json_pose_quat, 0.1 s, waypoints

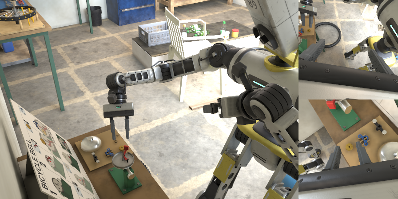R 471 -298 911, 31 58 -75, 88 -47 0, 38. L 316 34 1169, -34 -73 -60, -91 42 0, 110. Camera 851 434 1621, -48 -68 -56, -81 58 -1
{"right": {"position": [0.471, -0.298, 0.911], "rotation": [0.180, -0.802, -0.484, -0.301], "gripper": 0.038}, "left": {"position": [0.316, 0.034, 1.169], "rotation": [0.378, 0.480, -0.754, 0.241], "gripper": 0.110}}

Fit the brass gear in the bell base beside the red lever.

{"right": {"position": [0.472, -0.296, 0.900], "rotation": [0.190, -0.788, -0.500, -0.304]}}
